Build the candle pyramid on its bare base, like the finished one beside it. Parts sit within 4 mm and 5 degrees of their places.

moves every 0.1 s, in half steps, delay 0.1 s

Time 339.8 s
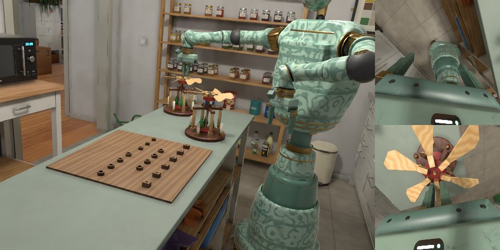C517 R504571711500600499412501547014e575508726 L598586543500600500461500592110e631514480

R500510500499500502500
R502508501
R502508501
hold
hold
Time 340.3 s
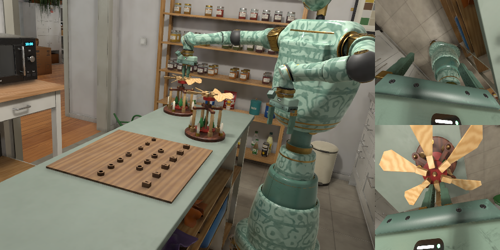C517 R504574711500600499412500547014e575509726 L598586543500600500461500592110e631514480

hold
hold
R500500500500500500497
hold
hold
hold
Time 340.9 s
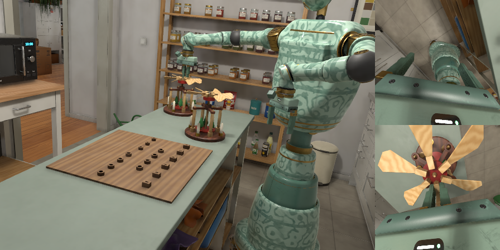C517 R504574711500600499412500547012e575509726 L598586543500600500461500592110e631514480

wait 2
R502498501500500500503
hold
R502494501
R501484498
R500474500
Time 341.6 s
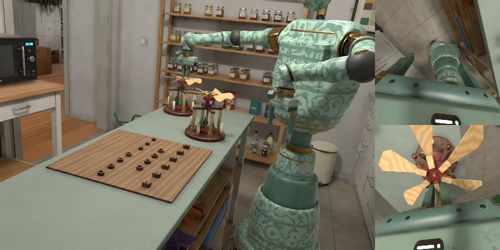C517 R504574711500600499412500547015e575509726 L598586543500600500461500592110e631514480

R500472500
R500478500
hold
hold
hold
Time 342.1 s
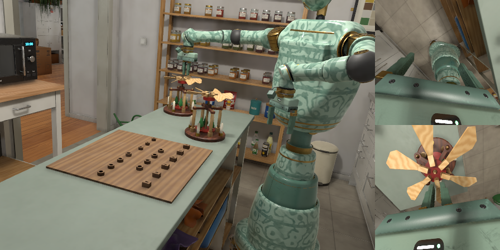C517 R504569711500600499412500547015e575508727 L598586543500600500461500592110e631514480

R502486501
R504470499500500500507
R512446495
R522428490500500500524
R546430478
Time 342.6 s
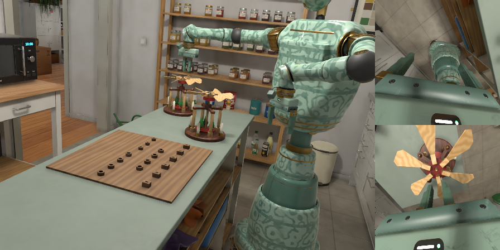C517 R505561710499600499412500547036e576506727 L598586543500600500461500592110e631514480

R570444469498500499525
R584460465
R584474465499500498509e555482527
R565486471e541492516
R541492481e526494510
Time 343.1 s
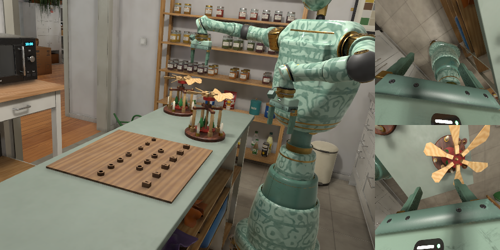C517 R523549702499600499412500547080e588499733 L599586543500600500461500592110e631514480

R521498492
hold
R502500499
hold
hold
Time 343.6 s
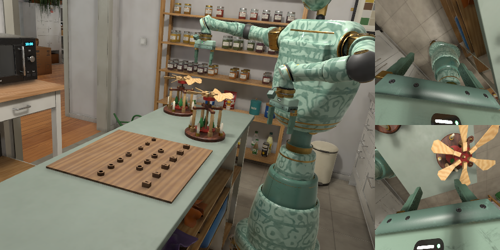C517 R527549701500600499412501547080e592499735 L598586543500600500461500592110e631514480

hold
hold
hold
hold
hold
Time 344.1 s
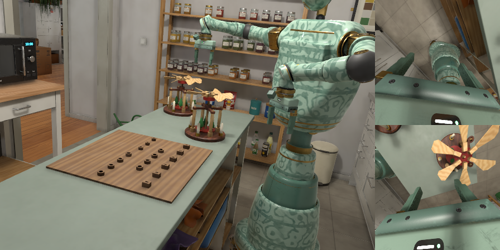C517 R527549701500600499412501547080e592499735 L598586543500600500461500592110e631514480

done
